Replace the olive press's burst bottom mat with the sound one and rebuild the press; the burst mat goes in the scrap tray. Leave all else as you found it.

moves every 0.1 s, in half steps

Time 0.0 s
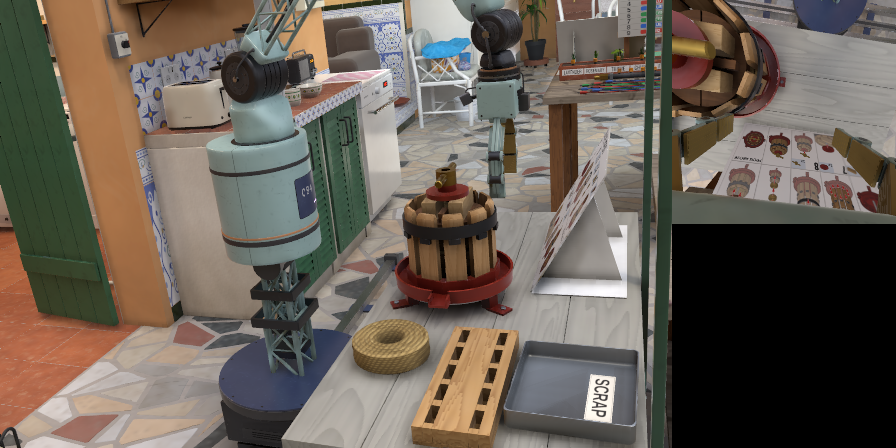C519 R579616625500600500536500593176e526434666

hold
R500486500
R500464500500500500460
R498450501500502500460
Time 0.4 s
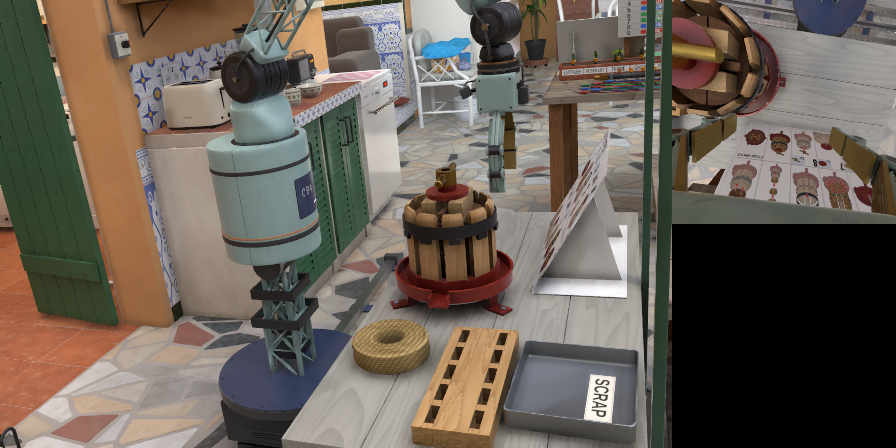C519 R579611625500600500536500593160e524432668

R496452500500506500460
R486450493500516500460
R473440489501534502460
R462430485503546501460
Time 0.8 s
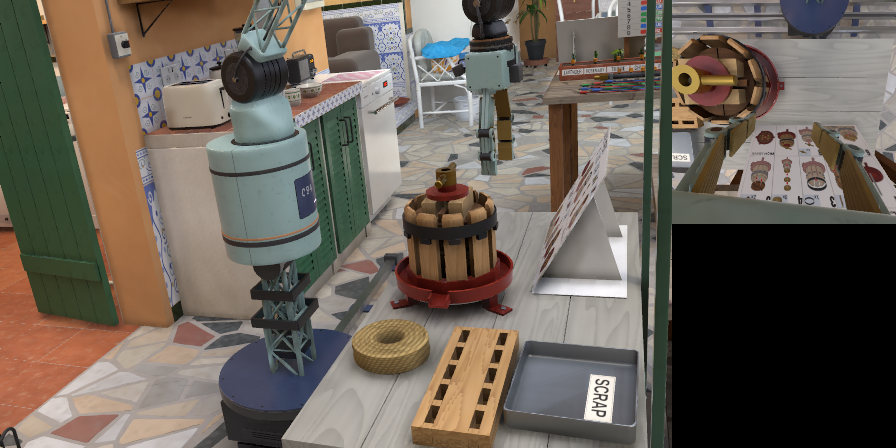C519 R575598624500600500553500585103e517425672

R457430483503552501460
R455434484501552502460
R460440486501548502460
R467456487501540502460
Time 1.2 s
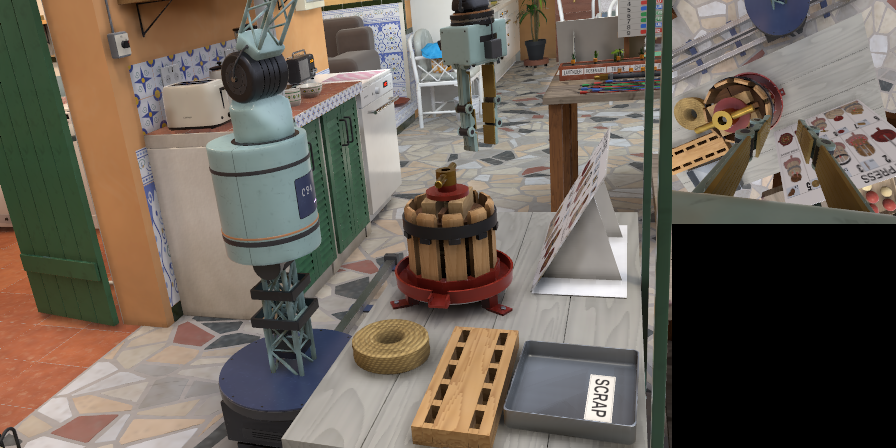C519 R566584620501600500581499559045e504416675

R475474490502530504460
R486490493500518504462
R496498495499506503500
R500500500
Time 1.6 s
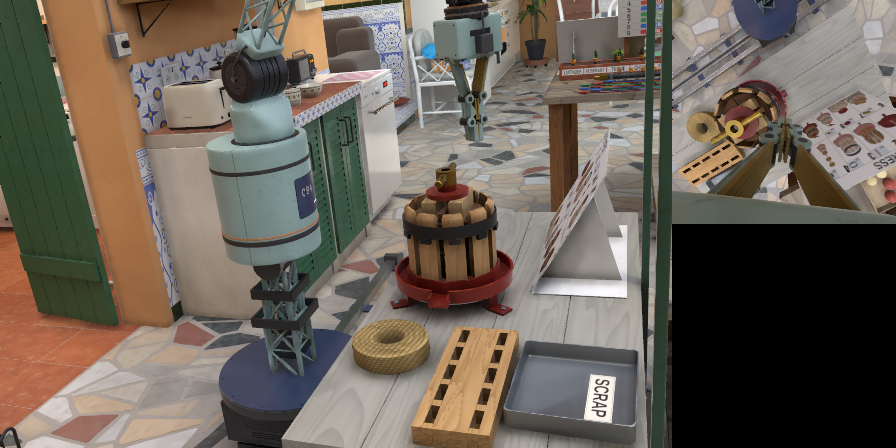C519 R563582619500600500587500549000e501414676

hold
hold
B500498501
B500494504
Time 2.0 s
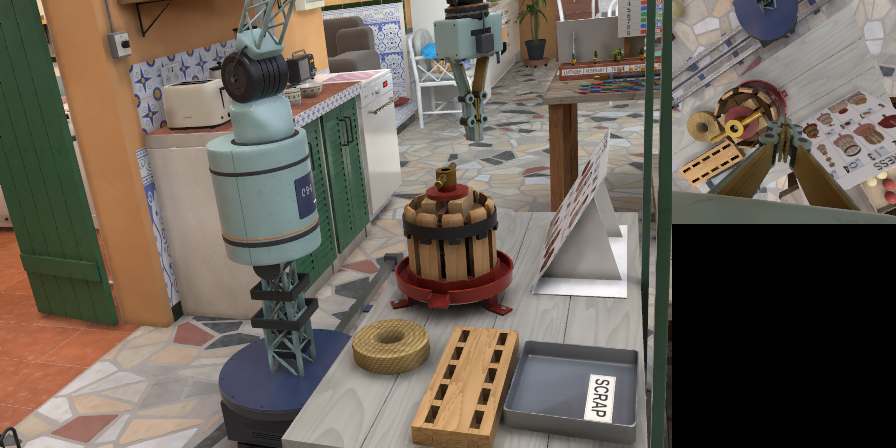C519 R563582619500600500587500550000e501414676

B500488508
B500481511
B500475515
B499469519
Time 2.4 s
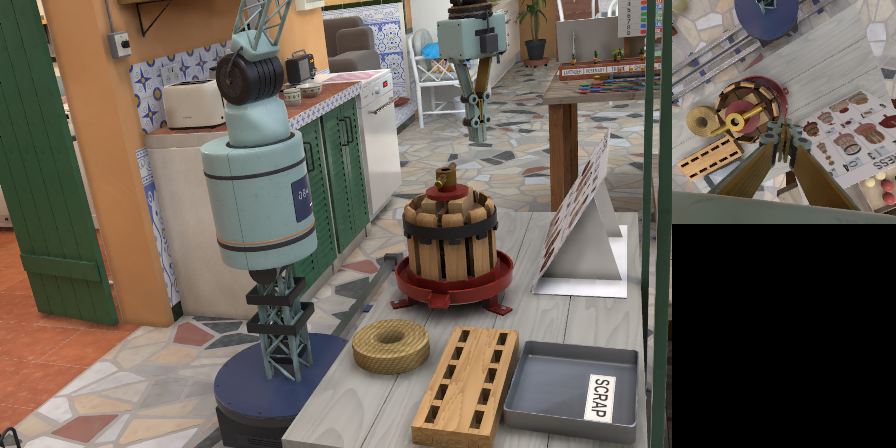C519 R565582616500600499585500553000e501414671

B498464523
B498458526
B497454528
B495450531
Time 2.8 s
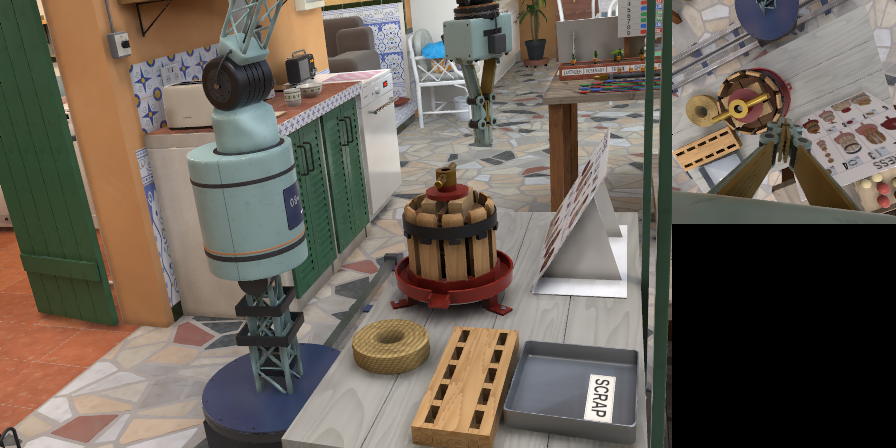C519 R567582610500600499580501560000e499414660

B494446534
B492443536
B490442537
B488440539
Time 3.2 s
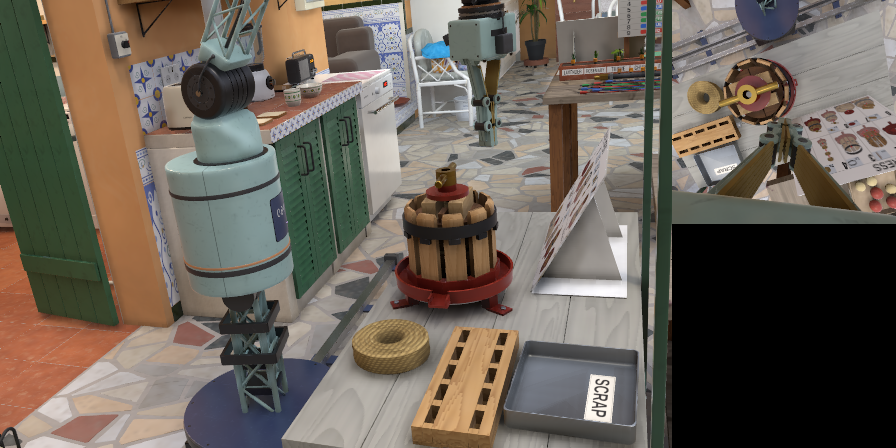C519 R568582603500600499573501568000e495414646

B486439541
B484438542
B482439541
B480439542
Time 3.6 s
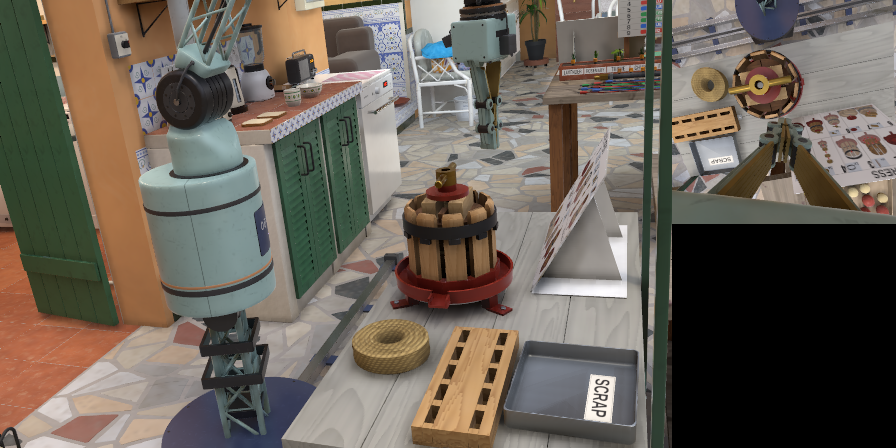C519 R567582598500600499564501577000e490414631

B478441542
B477444541
B477447540
B476450539
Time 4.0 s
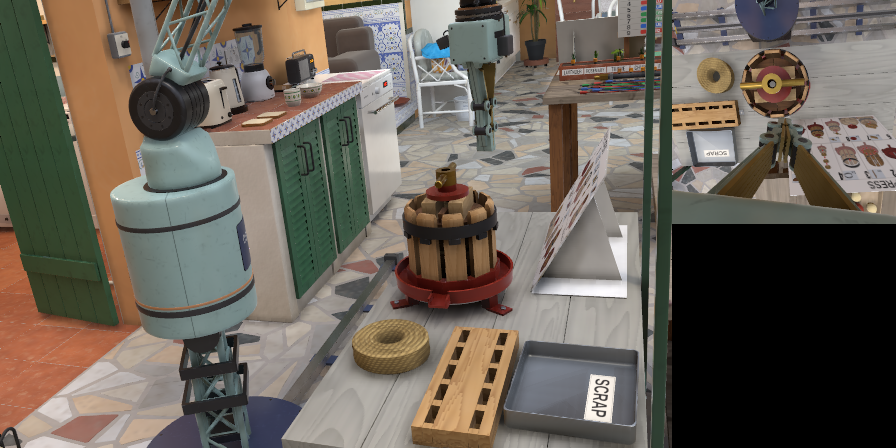C519 R565582595500600499553501585000e484414618

B475453537
B476457535
B477462533
B478465531
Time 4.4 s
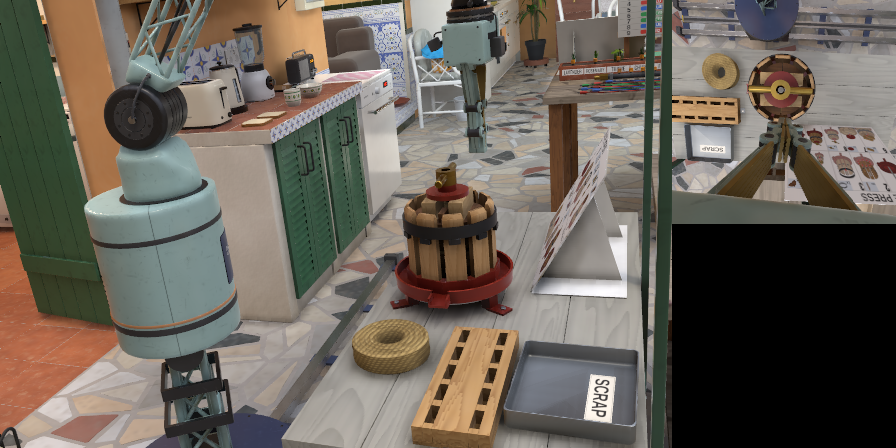C519 R560582595500600499544501590000e478414608

B480469528
B481474524
B484478521
B487482518
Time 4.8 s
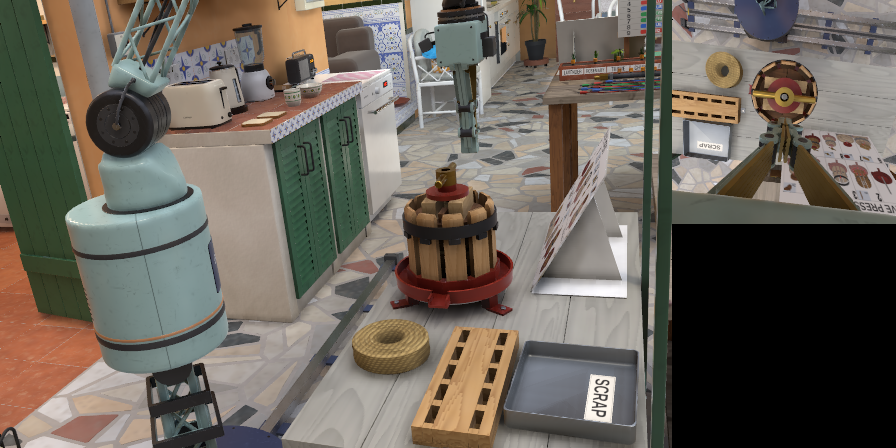C519 R557582595500600499537500593000e473414601

B489486515
B491490511
B494493507
hold
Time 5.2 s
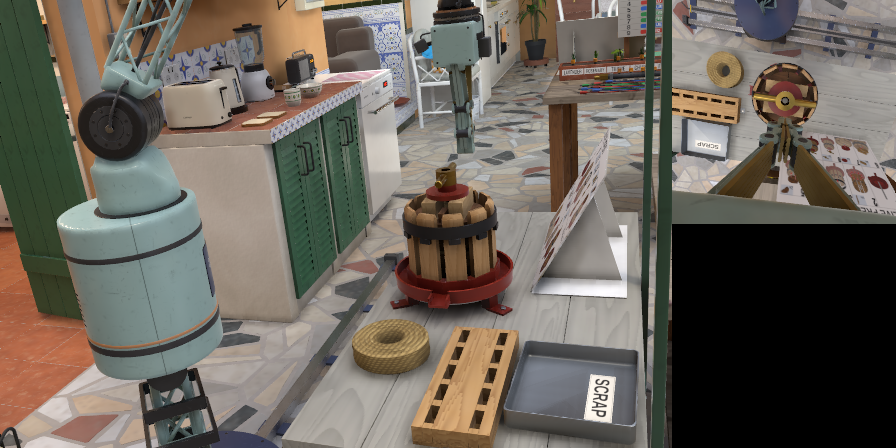C519 R555582595500600500535500594000e471414599

hold
hold
hold
hold
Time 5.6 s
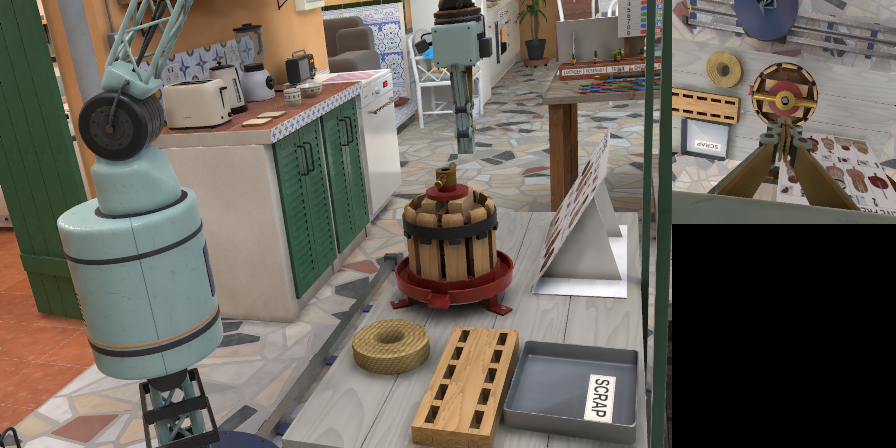C519 R555582595500600500535500594000e471414599

hold
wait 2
R500498500e494506501
Re487512501
Re485516501
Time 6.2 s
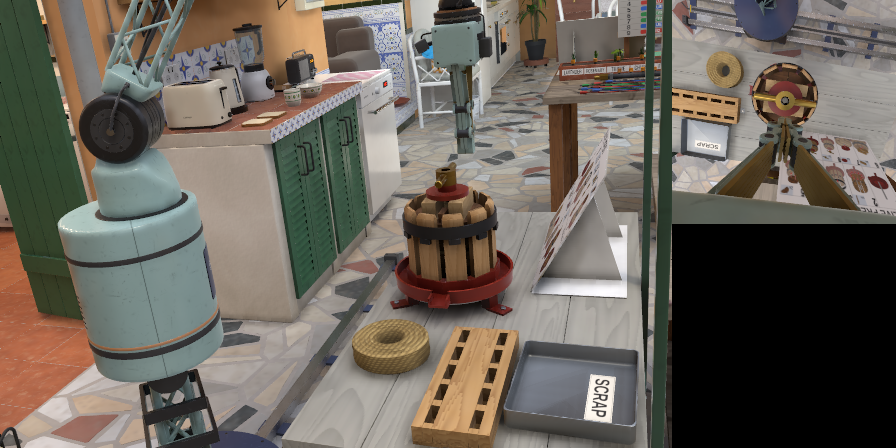C519 R555582595500600500535500594000e470415599

Re483516501
Re480520500
Re478524501
Re478526501
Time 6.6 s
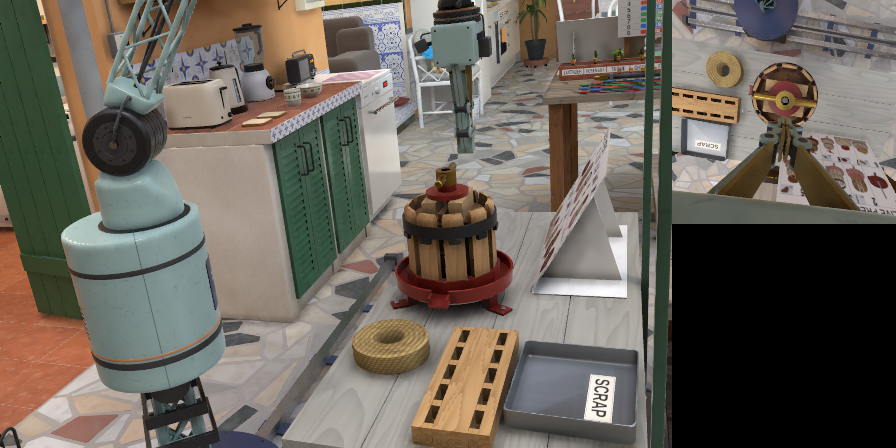C519 R555582595500600500535500594000e465420599

Re478528501
Re478528501
Re480530500
Re480530500
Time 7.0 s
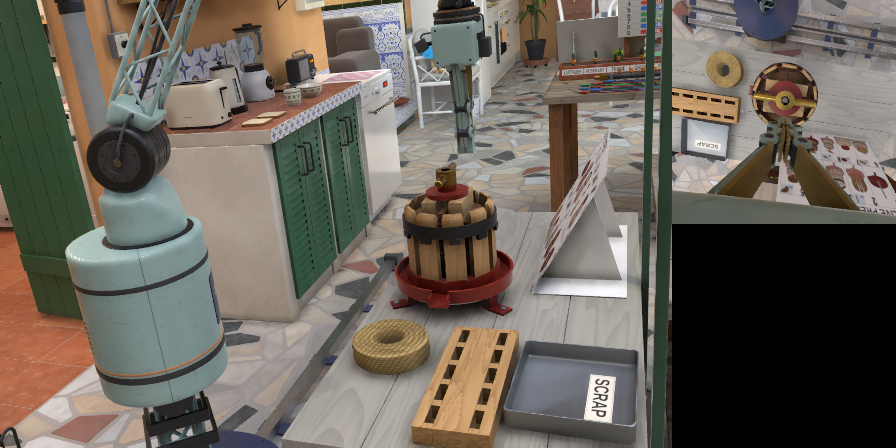C519 R555582595500600500535500594000e460426599

Re480530500
Re483528501
R500502500e487526500
Re489522501
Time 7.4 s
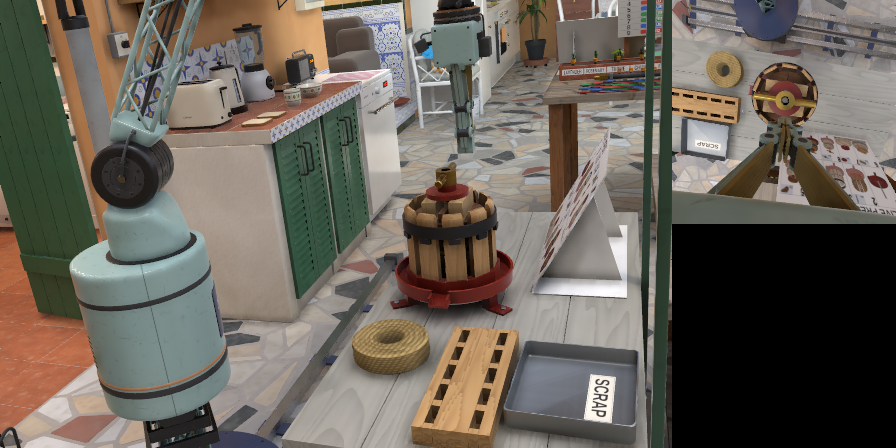C519 R555582595500600500535500594000e456432599

Re491518500
R500502500e494514501
Re498510501
hold
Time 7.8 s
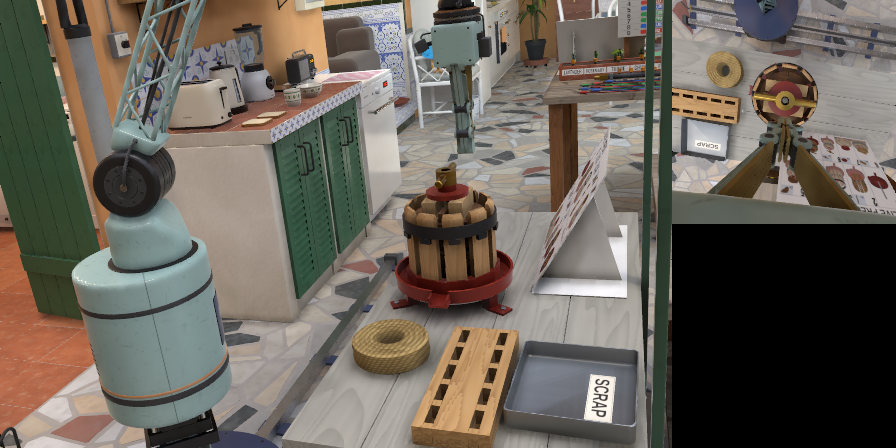C519 R555582595500600500535500594000e454435599

hold
R504522494
R507542490
R506554493
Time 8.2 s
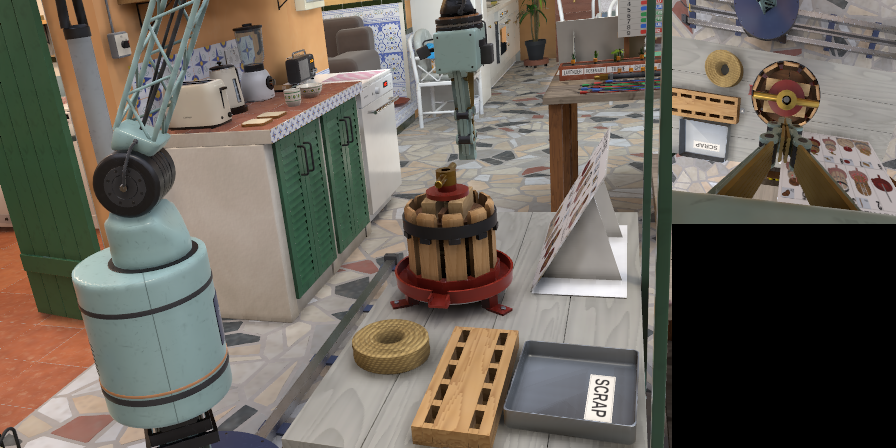C519 R556587594500600500535500594000e457436599

R501550497
R501544497
R501532502
R501516522
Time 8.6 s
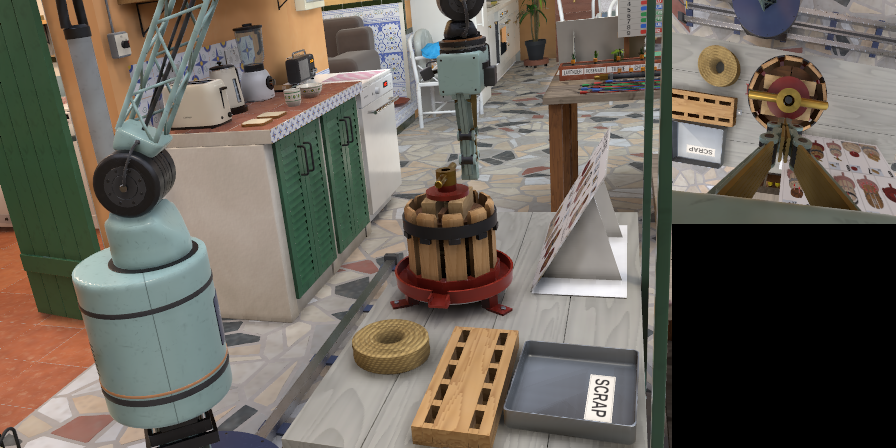C519 R556596594500600500535500594000e462439598

R506506541
R501500548500500500500
R493500545
R487500535
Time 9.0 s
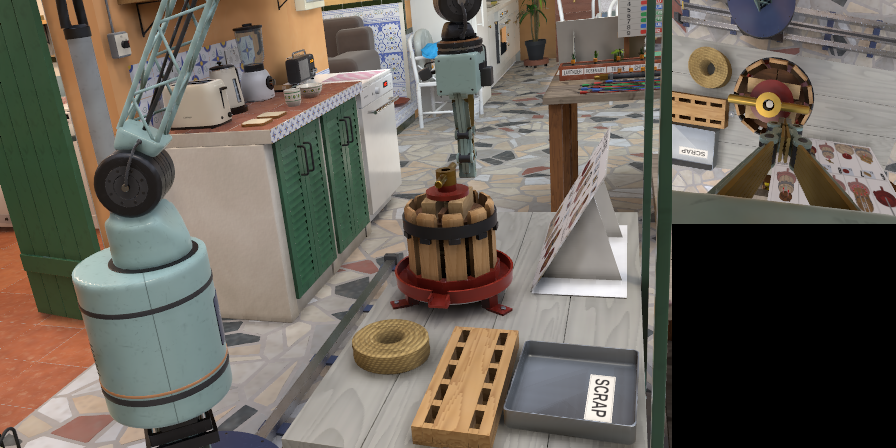C519 R556597603500600499535501594000e463439603

R487500524
R484500518
R483500519
R480498518
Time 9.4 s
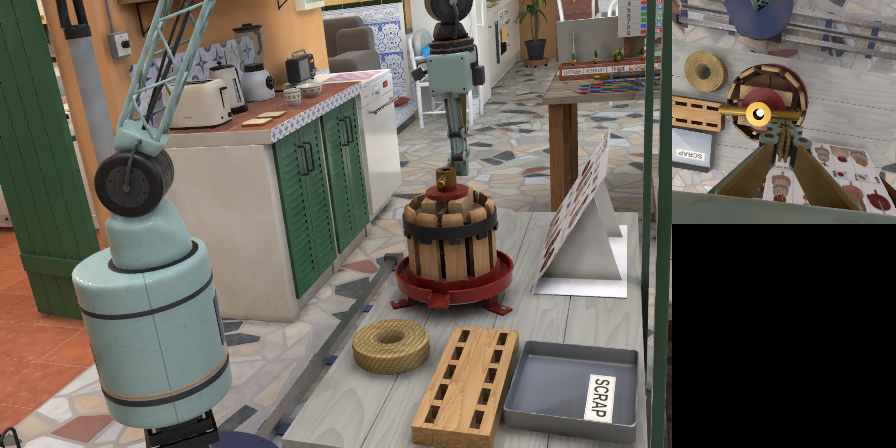C519 R553597607500600499535500594000e460438605

R477498517
R474500515
R470500512
R464500508
